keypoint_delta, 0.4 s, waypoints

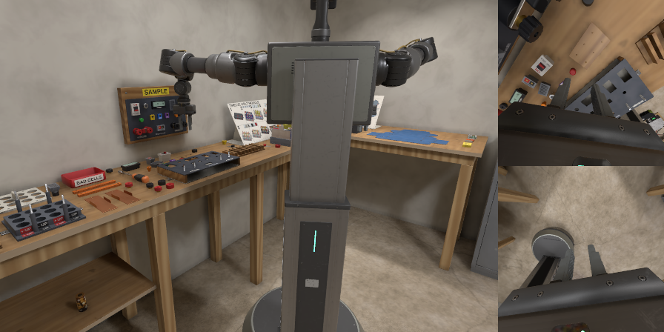R 586 288 1537, 0 100 0, 96 0 28, 27. L -341 289 1600, 1 100 0, 99 -1 -16, 39. Base. Camera 1321, 0 30 95, 100 0 0

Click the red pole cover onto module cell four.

R500500500 L472630465499500498499500500 B500500500
